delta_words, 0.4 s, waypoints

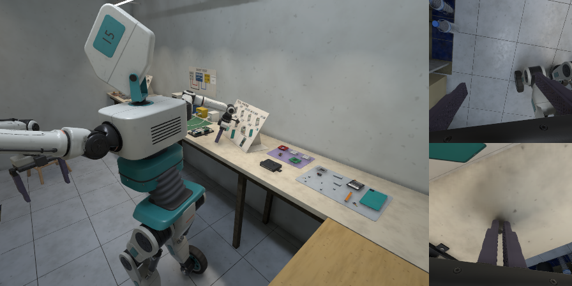R 33 631 1402, -34 94 3, -9 0 -100, 9. L -653 531 672, 0 100 0, 52 0 86, 128. Base. Camera 1446, 1 42 91, 100 -2 0

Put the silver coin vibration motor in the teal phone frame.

R right 0 open 15 L right 0 B500500500
